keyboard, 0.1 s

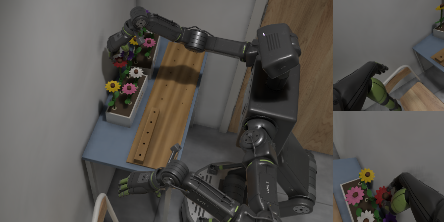R -139 1201 1180, 6 100 5, -96 7 -27, 16, tips 15 25 124, 15 66 125, 7 45 65, -10 41 58, -22 41 53. L -21 1183 567, 0 100 0, 97 0 -25, 96, tips 15 12 123, 21 -106 124, 4 -106 125, -13 -107 122, -28 -104 102. Base. Camera 2254, 4 80 60, 100 -5 0

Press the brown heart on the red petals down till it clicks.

R> x2 ring 0 -1 2
